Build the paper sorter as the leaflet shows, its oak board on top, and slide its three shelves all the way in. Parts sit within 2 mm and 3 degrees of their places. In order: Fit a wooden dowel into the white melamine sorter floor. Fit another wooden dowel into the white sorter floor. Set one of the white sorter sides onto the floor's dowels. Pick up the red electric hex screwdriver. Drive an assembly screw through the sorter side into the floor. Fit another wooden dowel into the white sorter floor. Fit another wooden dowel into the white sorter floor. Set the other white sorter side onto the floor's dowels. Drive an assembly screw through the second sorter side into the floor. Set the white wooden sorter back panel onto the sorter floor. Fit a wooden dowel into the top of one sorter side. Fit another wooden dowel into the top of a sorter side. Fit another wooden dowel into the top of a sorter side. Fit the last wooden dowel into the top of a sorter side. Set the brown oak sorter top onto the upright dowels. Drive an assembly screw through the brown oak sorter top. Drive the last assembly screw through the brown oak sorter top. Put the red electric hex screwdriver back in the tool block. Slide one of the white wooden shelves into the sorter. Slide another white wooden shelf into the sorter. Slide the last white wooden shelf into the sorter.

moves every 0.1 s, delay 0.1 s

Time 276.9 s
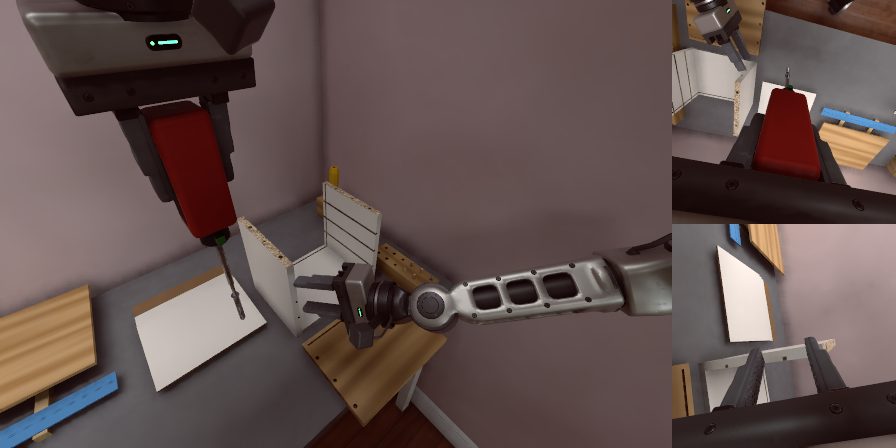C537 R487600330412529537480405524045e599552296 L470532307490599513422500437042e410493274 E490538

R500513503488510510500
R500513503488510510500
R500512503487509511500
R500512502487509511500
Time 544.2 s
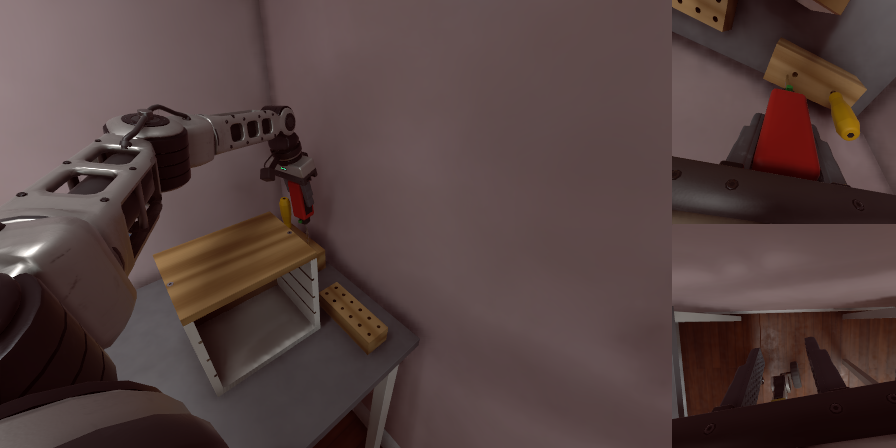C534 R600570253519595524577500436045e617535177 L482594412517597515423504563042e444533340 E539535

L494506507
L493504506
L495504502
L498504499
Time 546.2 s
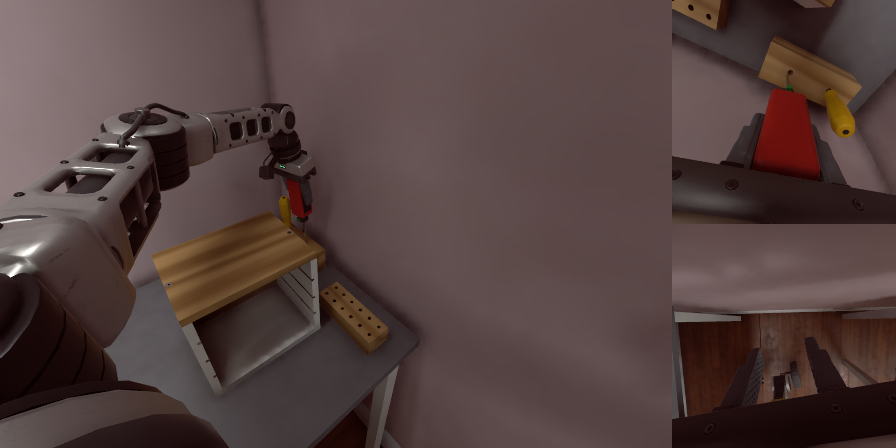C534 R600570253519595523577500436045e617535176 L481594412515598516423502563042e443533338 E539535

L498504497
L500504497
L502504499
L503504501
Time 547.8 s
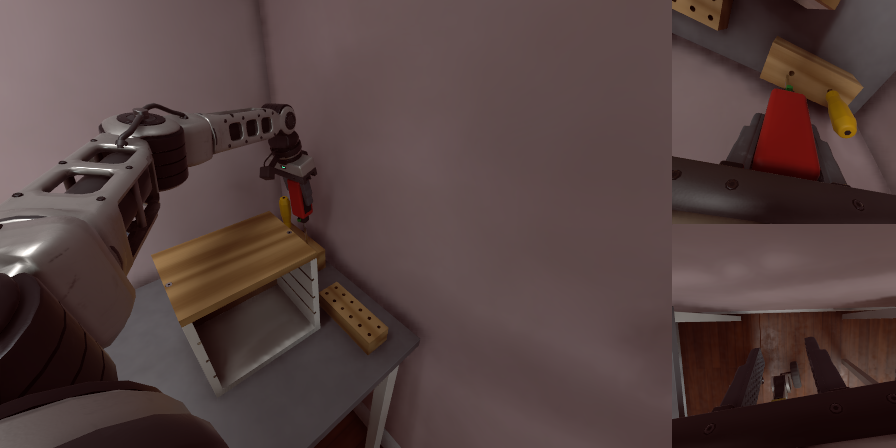C534 R600570253519595523577500436045e617535176 L481594412515598516423502563042e443533338 E539535

hold
hold
hold
hold
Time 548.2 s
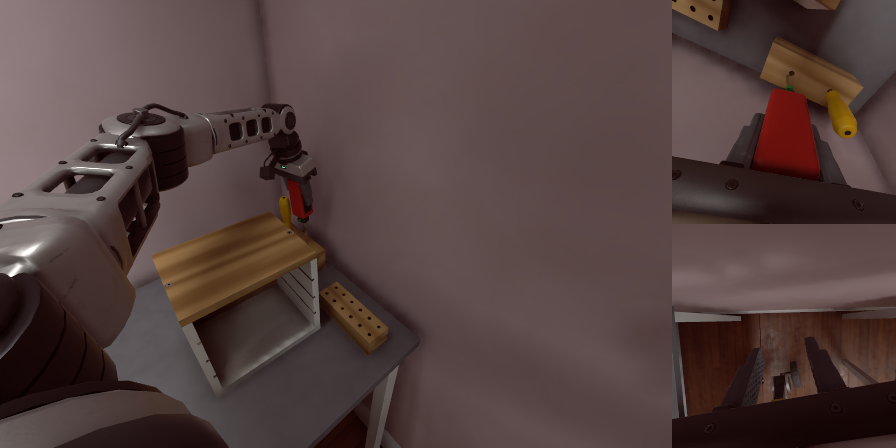C534 R600570253519595523577500436045e617535176 L481594412515598516423502563042e443533338 E539535

hold
hold
hold
hold
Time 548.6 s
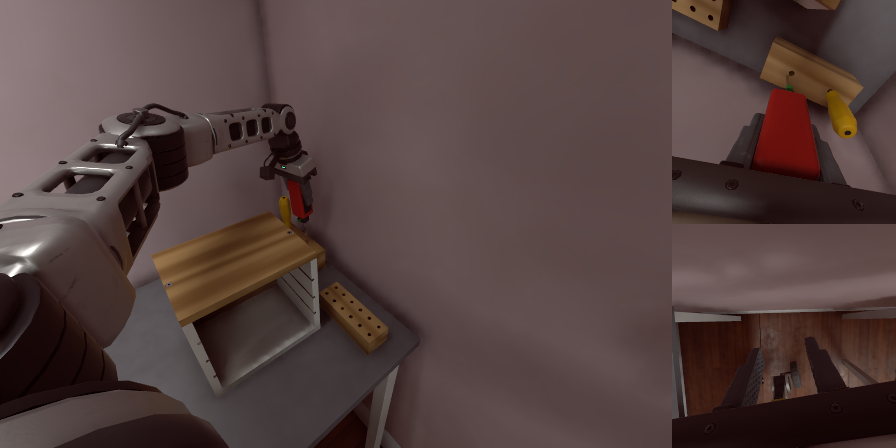C534 R600570253519595523577500436045e617535176 L481594412515598516423502563042e443533338 E539535

hold
hold
hold
hold
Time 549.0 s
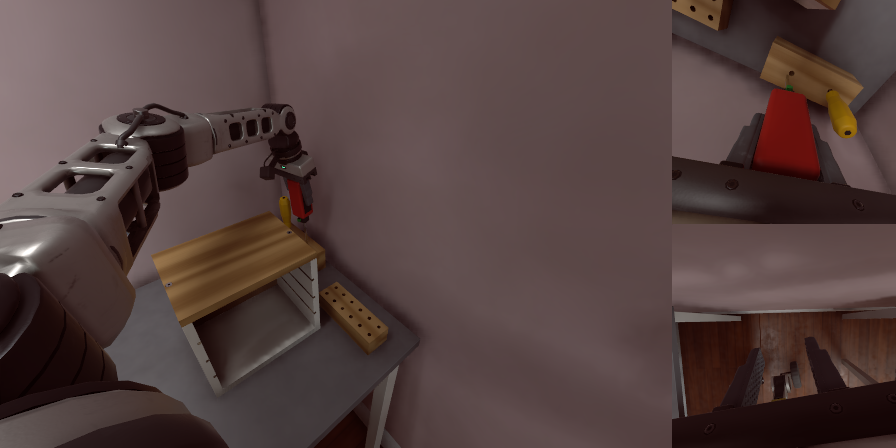C534 R600570253519595523577500436045e617535176 L481594412515598516423502563042e443533338 E539535

hold
hold
hold
hold
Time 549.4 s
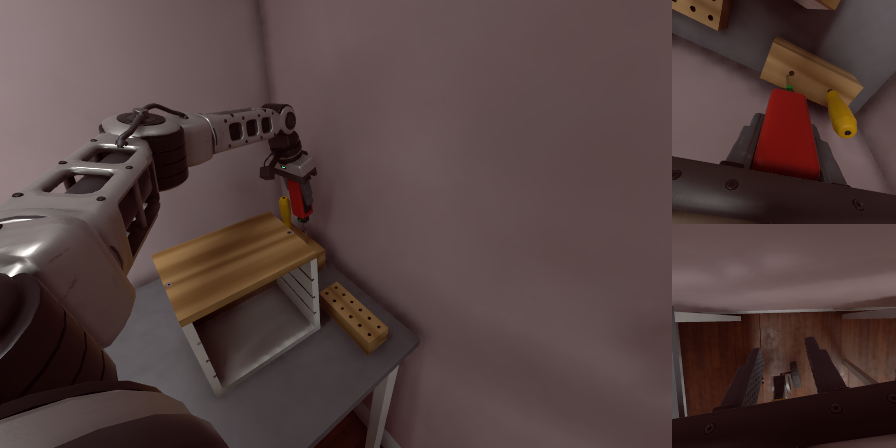C534 R600570253519595523577500436045e617535176 L481594412515598516423502563042e443533338 E539535

hold
hold
hold
hold
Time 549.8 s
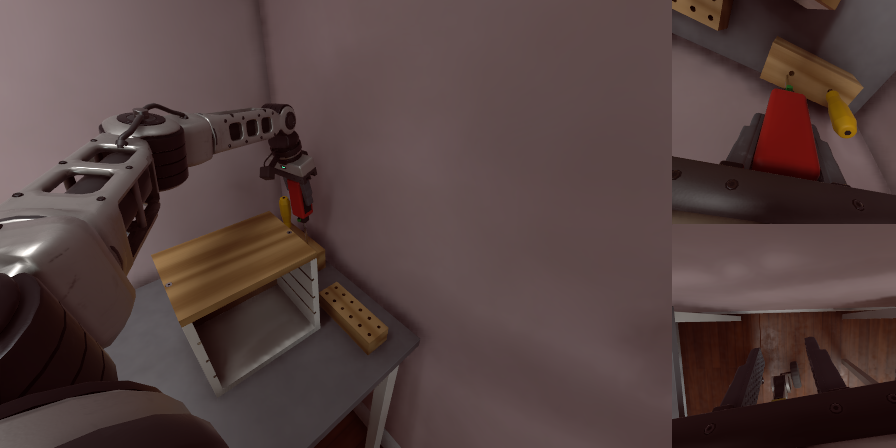C534 R600570253519595523577500436045e617535176 L481594412515598516423502563042e443533338 E539535

hold
L498502501
L498498501500500501500
L499495501
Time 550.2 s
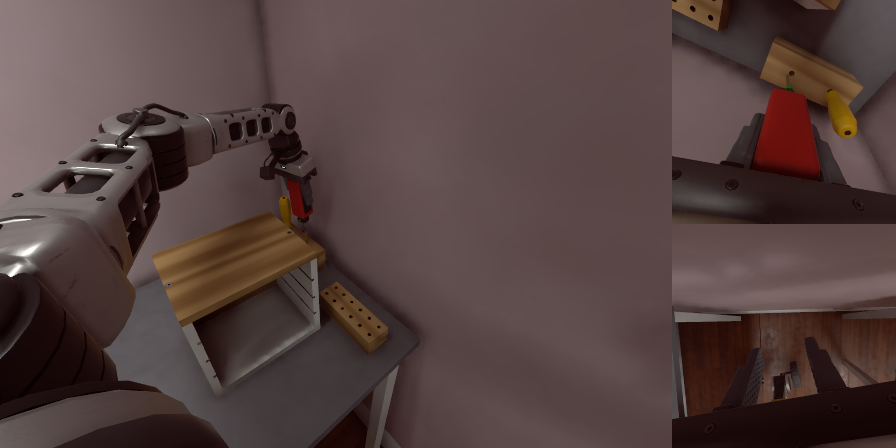C534 R600570253519595523577500436045e617535176 L481594412515598516423502563042e443533338 E539535

L501492501499500501500
L500496503498500503500
L498502504498500505500
L498505503
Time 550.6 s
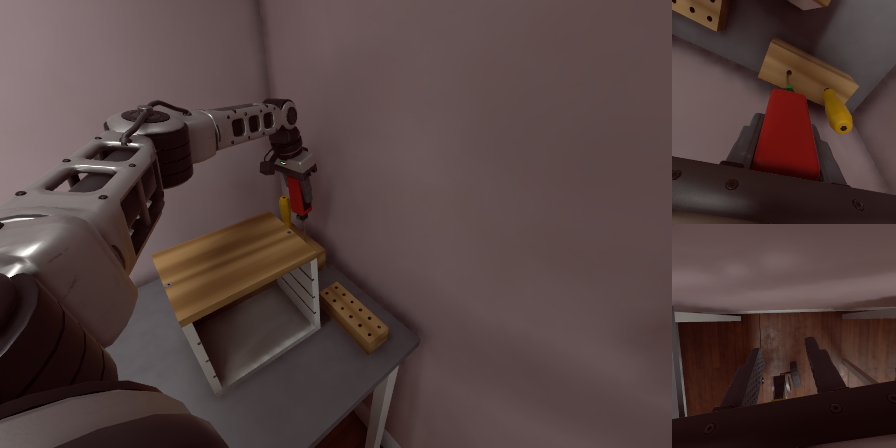C534 R600570253519595523577500436045e617535176 L481592412513598514423501563042e446532339 E539535

L499504501499500502500
hold
hold
hold
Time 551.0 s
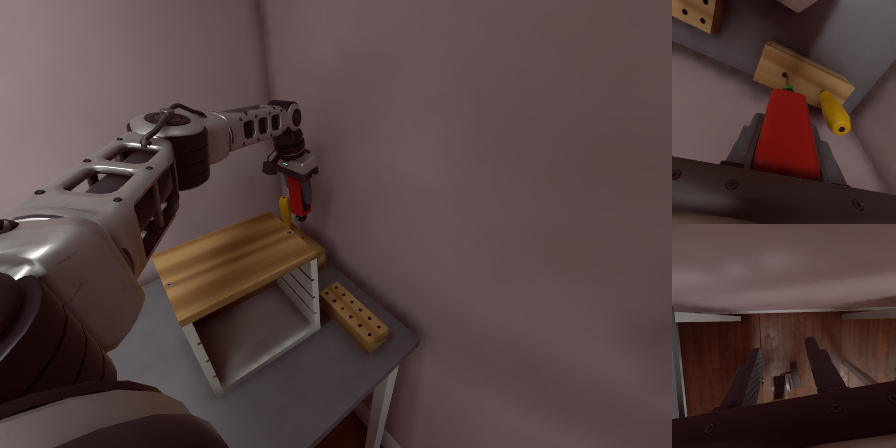C534 R600570253519595523577500436045e617535176 L481594413509599513423499563042e450533339 E539535

hold
L500501498500500499500
L501501498499500498500
L501504498
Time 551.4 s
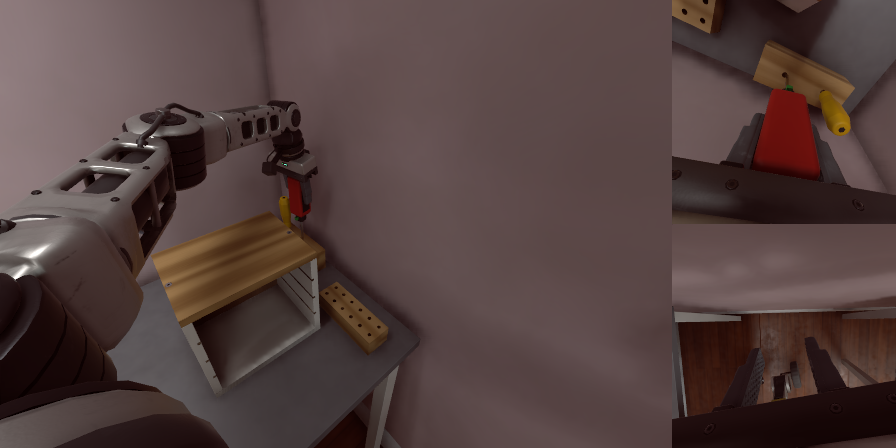C534 R600570253519595523577500436045e617535176 L480594413510599514423499563042e449533339 E539535

L502507499
L502511499
L501514500
L500512500
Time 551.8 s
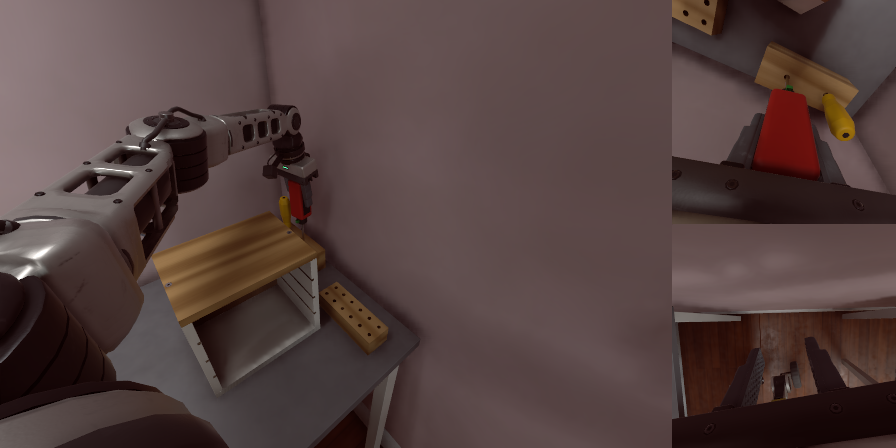C534 R600570253519595523577500436045e617535176 L481597413510599512423500563041e449534339 E539535

L500507500
L500506499
L500504500
L500501500
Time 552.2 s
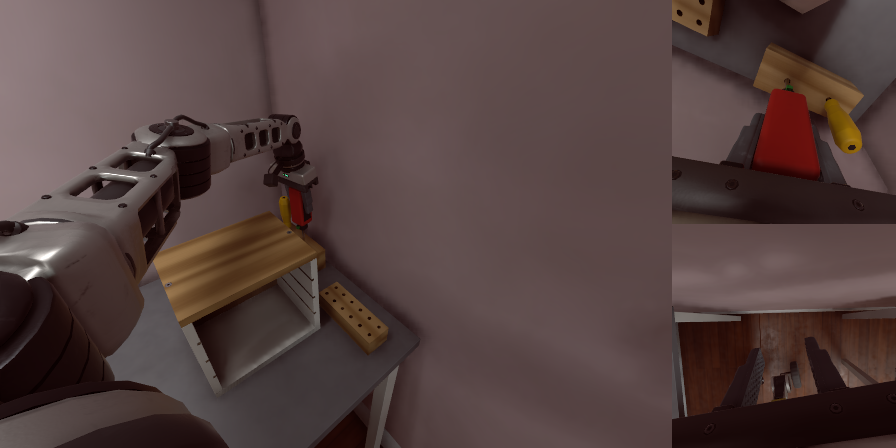C534 R600570253519595523577500436045e617535176 L481601413511599512423501563042e449536339 E539535

hold
hold
L500501500
L500504500
L500509500
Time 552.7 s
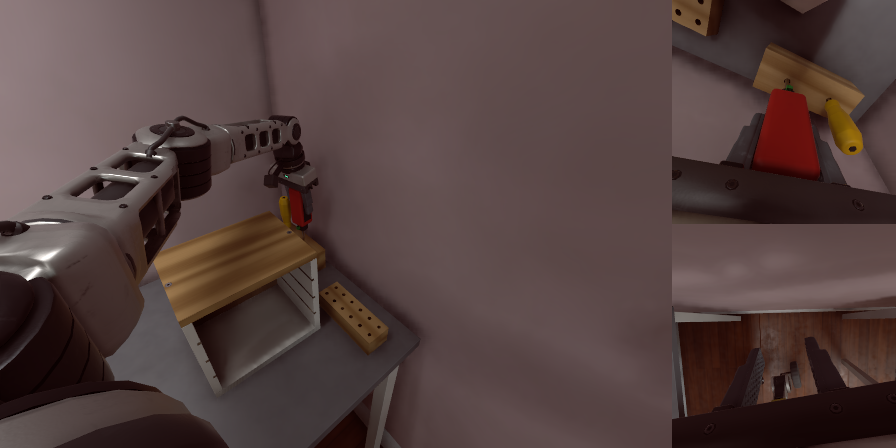C534 R600570253519595523577500436045e617535176 L481602413511599512423501563042e450537339 E539535

L500513500
L500515499
L500514499
L500510500
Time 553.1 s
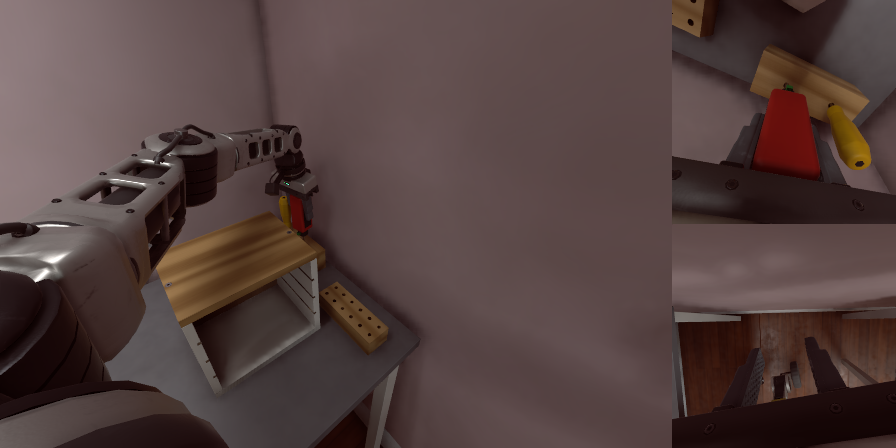C534 R600570253519595523577500436045e617535176 L481607413511599512423501563042e451540339 E539535

L500506500
hold
hold
L500502500
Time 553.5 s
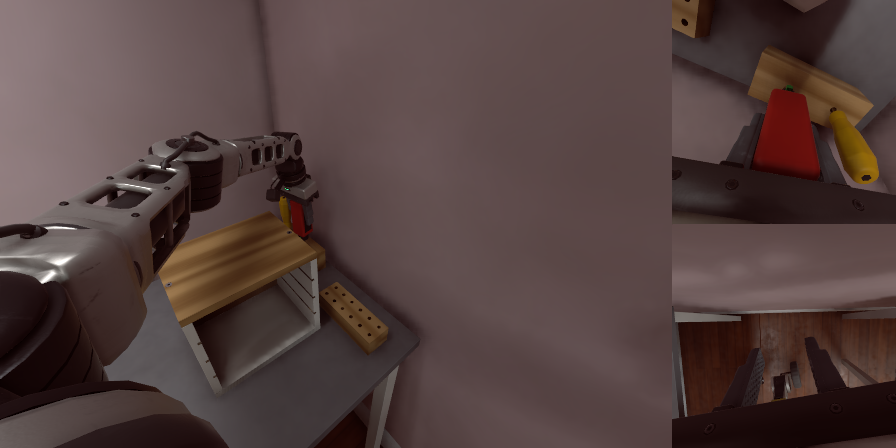C534 R600570253519595523577500436045e617535176 L481610413511599512423501563042e452541339 E539535

hold
L500499500
hold
hold
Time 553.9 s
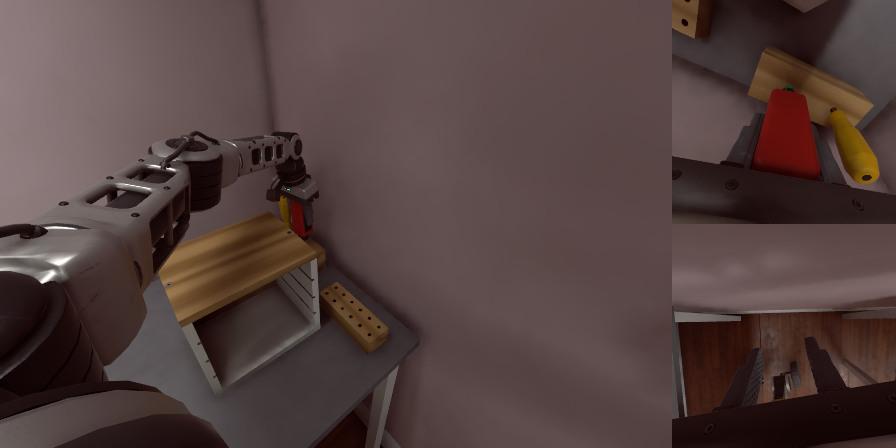C534 R600570253519595523577500436045e617535176 L481610413511599512423501563042e452541339 E539535

hold
L500500500500500500528
hold
hold
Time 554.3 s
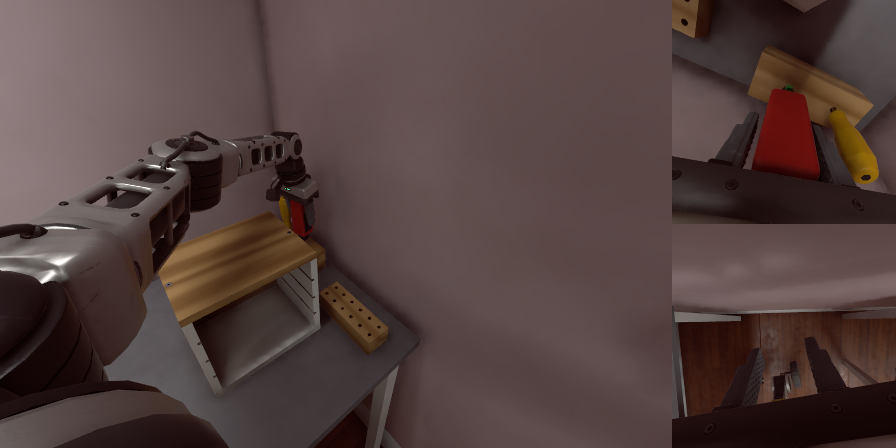C534 R600570253519595523577500436045e617535176 L481610413511599512423501563068e452541339 E539535

hold
hold
L500497500
L500492499
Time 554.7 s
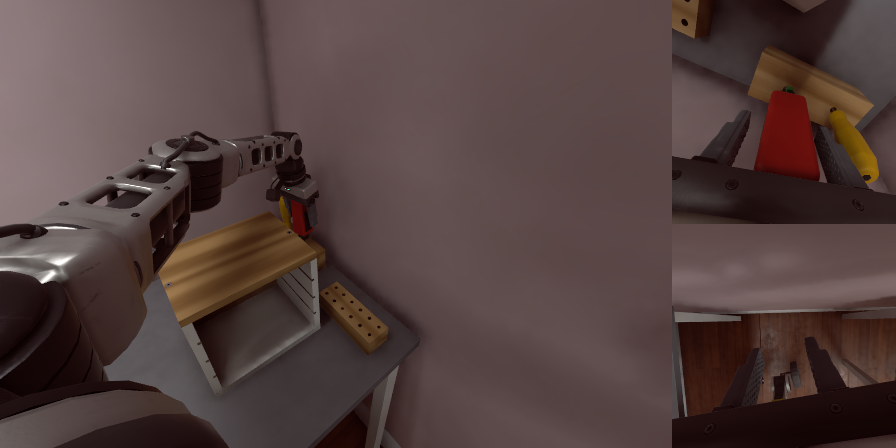C534 R600570253519595523577500436045e617535176 L481610413511599512423501563070e452541339 E539535

L499481499
L499470500
L499464500
L500464500
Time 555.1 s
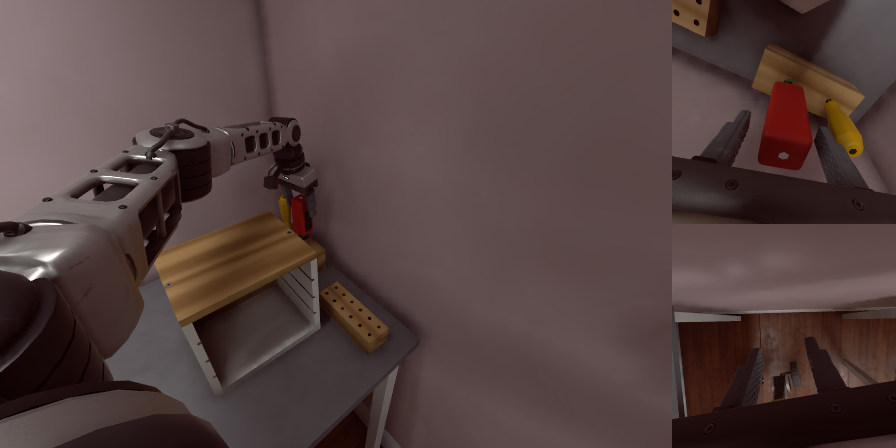C534 R600570253519595523577500436045e617535176 L481600413511599512423501563070e449538339 E539535

L499472500
L500482500
L500491500
hold
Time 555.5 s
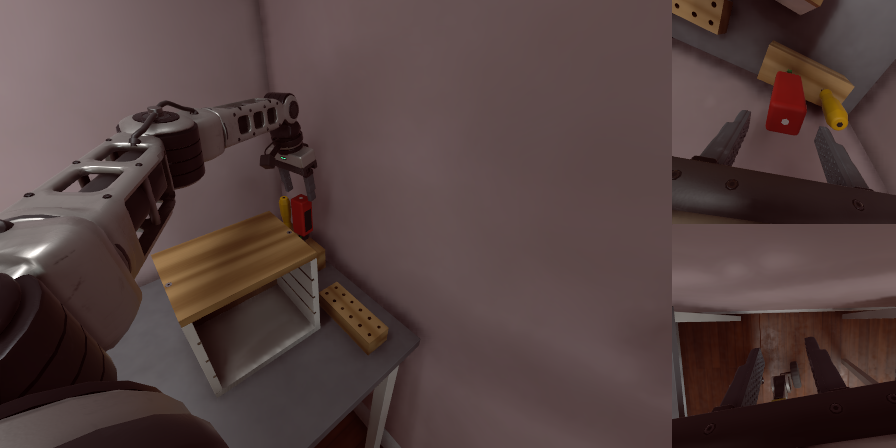C534 R600570253519595523577500436045e617535176 L481590413511599512423501563070e448533339 E539535

hold
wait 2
L500495500
L500489500
L500478500
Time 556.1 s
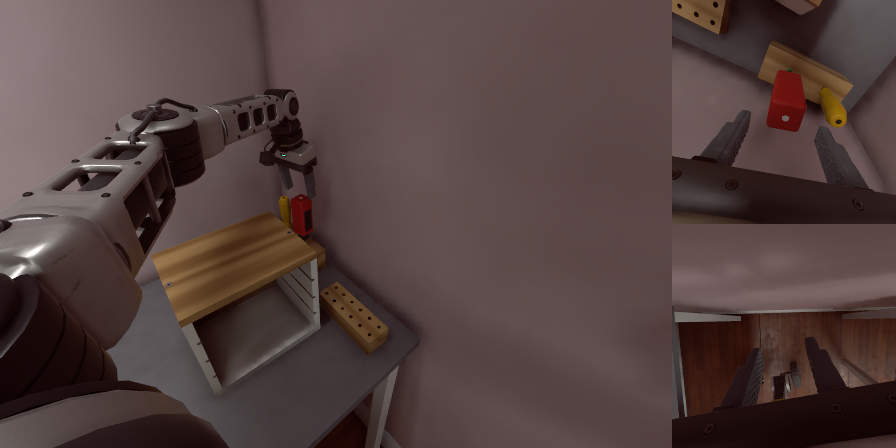C534 R600570253519595523577500436045e617535176 L481588413511599512423501563070e448532339 E539535

L500470500
L500465500
L500467500e505483499
L500475500
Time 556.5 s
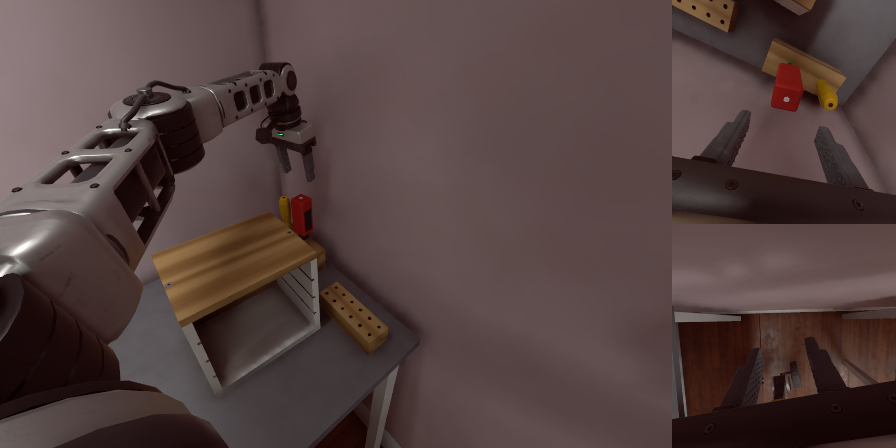C534 R600570253519595523577500436045e617535176 L481575413511599512423501563070e448527339 E539535

L500485500
L500494500
L500498500
hold
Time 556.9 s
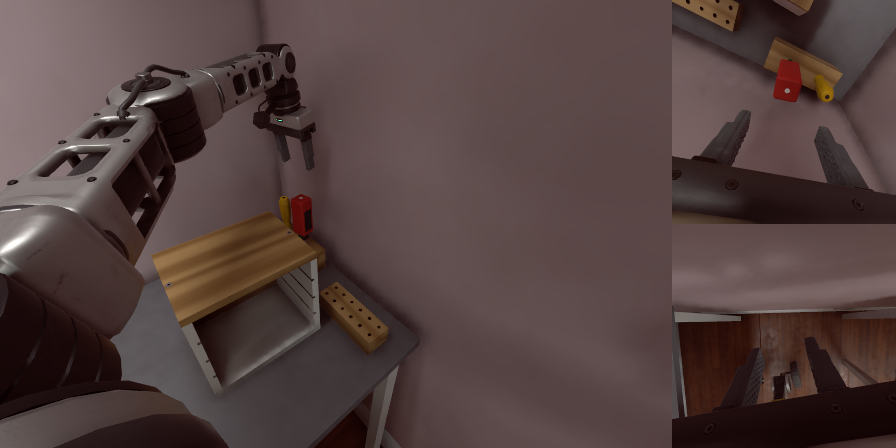C534 R600570253519595523577500436045e617535176 L481569413511599512423501563070e450523339 E539535

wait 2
B499500503
B496500509
B493500515
B490500521
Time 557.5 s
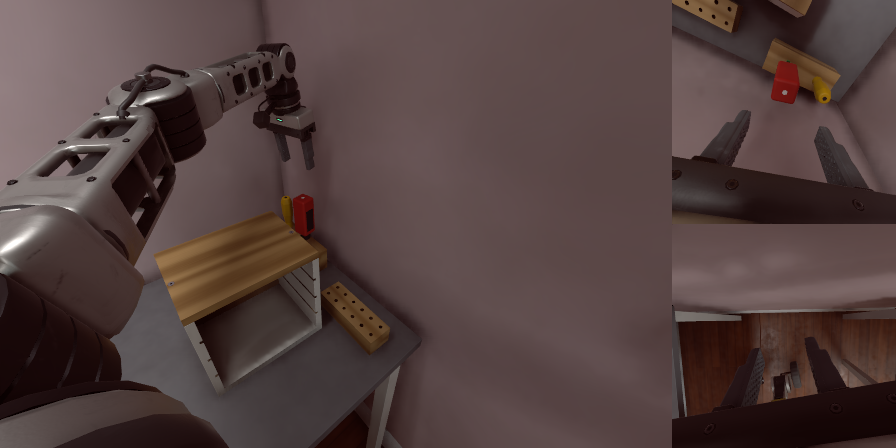C534 R600570253519595523577500436045e617535176 L481569413511599512423501563070e450523338 E539535

L499500500 B488500528
L499500500 B485499534
R499500501 B483499540
B480499545
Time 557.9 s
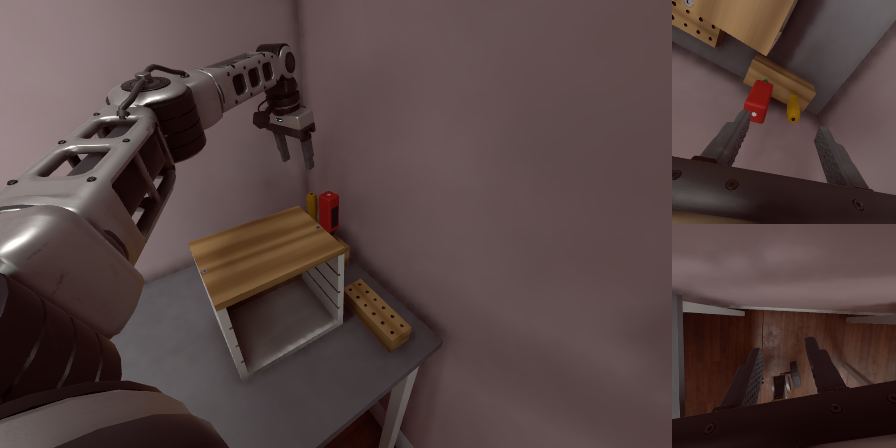C534 R600570253519595523577500436045e617535176 L480569413511599512423501563070e450523338 E539535

L499500500 B478499550
B476499555
L499500499 B474499560
B472498564
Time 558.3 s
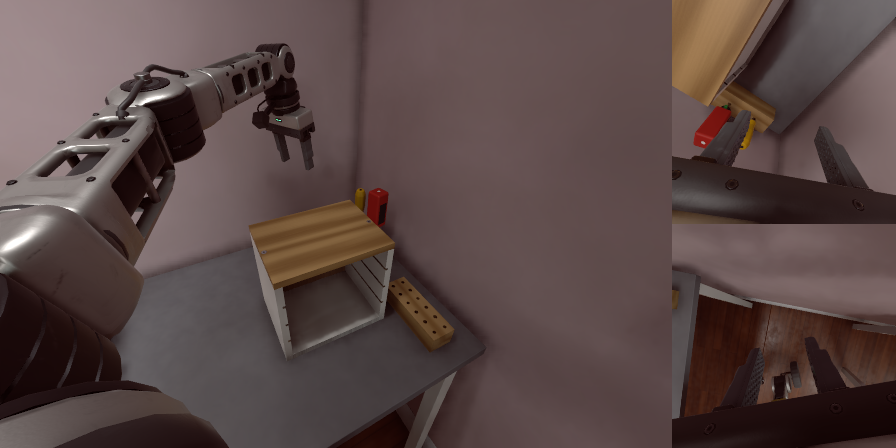C534 R600570253519595523577500436045e617535176 L480569413511599512423501563070e450523339 E539535

L499499500 B470498568
B469498572
B467498576
B466497579
